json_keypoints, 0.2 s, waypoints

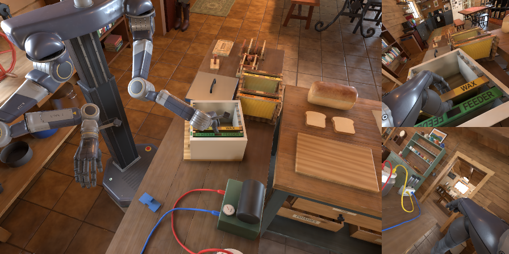R 410 -339 292, 44 -37 -82, 63 -52 57, 96, tips 15 -12 123, 21 106 124, 4 106 125, -13 107 122, -28 104 102. L 533 215 166, 24 24 -94, 66 -75 -2, 17, tips 16 -29 124, 25 -62 125, 6 -62 125, -10 -43 56, -22 -42 51. Base. Camera 961 -434 1065, -44 48 -76, 74 67 -1
{"right": {"points": [357.5, -294.8, 390.8, 373.2, -308.6, 259.1, 446.4, -369.5, 325.4], "thumb": [15.0, -12.1, 123.1], "index": [21.1, 105.7, 124.2], "middle": [4.0, 106.4, 125.3], "ring": [-12.5, 106.7, 121.6], "little": [-28.1, 104.4, 102.2]}, "left": {"points": [503.9, 185.8, 279.3, 545.3, 200.7, 166.1, 520.8, 228.6, 166.9], "thumb": [15.6, -29.5, 124.3], "index": [24.6, -61.6, 125.0], "middle": [6.2, -61.5, 124.9], "ring": [-10.3, -42.9, 55.6], "little": [-22.0, -41.9, 50.6]}, "base": [0.0, 0.0, 0.000]}

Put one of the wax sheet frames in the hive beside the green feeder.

{"right": {"points": [357.4, -294.9, 390.7, 373.1, -308.8, 259.1, 446.3, -369.6, 325.4], "thumb": [14.9, -12.0, 123.1], "index": [21.1, 105.6, 124.3], "ring": [-12.6, 106.7, 121.6]}, "left": {"points": [504.2, 185.5, 280.8, 547.2, 198.7, 167.6, 519.6, 230.0, 168.5], "thumb": [15.7, -26.5, 124.3], "index": [24.6, -64.6, 125.0], "middle": [6.2, -64.5, 124.9], "ring": [-10.5, -43.2, 55.5], "little": [-21.4, -41.4, 51.4]}, "base": [0.0, -0.1, 0.000]}
